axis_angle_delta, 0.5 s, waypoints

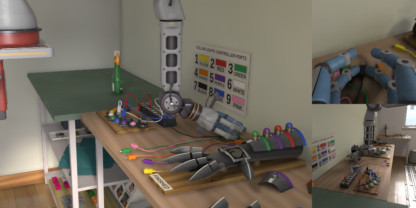R 823 -151 29, 85 -32 -42, -36 -93 0, 24, tips 18 -20 147, 18 20 147, -18 9 145, -18 -16 147. Base. Camera 81 -1144 451, 39 88 -26, 92 -40 1

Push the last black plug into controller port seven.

position: -0.5 0.2 0.9; gripper: 1.8; thumb: 0.0 0.2 0.0; index: 0.0 -0.3 0.0; middle: 0.0 1.2 0.2; ring: 0.0 -0.2 -0.1
base: 0.0 0.0 0.0
